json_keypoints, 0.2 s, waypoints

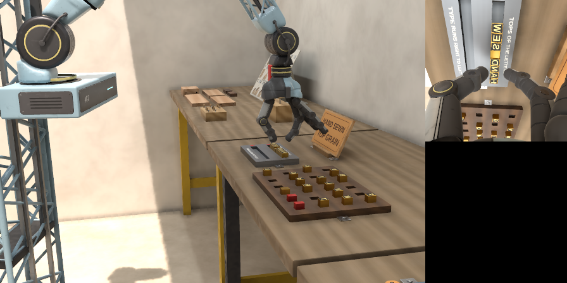R 683 179 60, 0 0 -100, 96 28 0, 26, tips 0 -26 176, 30 124 158, 0 24 178, -30 124 157. Camera 630 -1322 402, -10 97 -23, 99 10 -3
{"arm": {"points": [683.0, 178.7, 180.4, 660.8, 172.2, 60.5, 704.9, 185.0, 60.4], "thumb": [0.0, -25.6, 175.7], "index": [30.3, 123.6, 158.1], "middle": [0.0, 23.6, 178.1], "ring": [-30.3, 124.0, 157.4]}}

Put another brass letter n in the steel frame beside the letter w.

{"arm": {"points": [698.8, 126.3, 181.8, 676.6, 119.7, 61.9, 720.5, 132.5, 61.8], "thumb": [0.0, -25.8, 175.6], "index": [30.3, 125.0, 156.4], "middle": [0.0, 23.1, 178.0], "ring": [-30.3, 123.9, 157.6]}}
